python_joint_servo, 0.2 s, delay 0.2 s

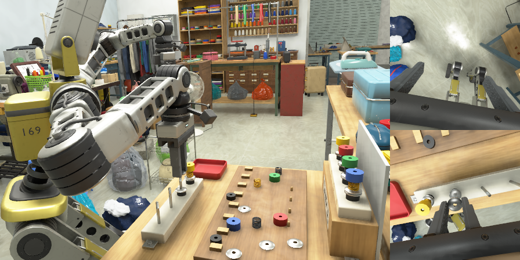R joints 112 98 -90 137 -76 107 -98, 248 -353 87, 0 0 -100, -65 -76 0, 25. L joints 135 44 -110 100 123 -97 52, 404 199 212, 0 0 -100, 0 -100 0, 110. Torso joints 283. Base. Camera 32 -1014 377, 35 89 -27, 92 -38 -6
right.servo_j([1.949, 1.713, -1.573, 2.397, -1.326, 1.860, -1.715])
right.gripper.move(0.025)
left.servo_j([2.356, 0.761, -1.922, 1.737, 2.148, -1.697, 0.913])
left.gripper.move(0.110)
torso.move(0.283)
base.move(0.000, 0.000, 0.000)

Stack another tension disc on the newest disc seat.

right.servo_j([1.957, 1.727, -1.619, 2.410, -1.357, 1.836, -1.722])
right.gripper.move(0.000)
left.servo_j([2.359, 0.759, -1.920, 1.730, 2.152, -1.703, 0.911])
torso.move(0.280)
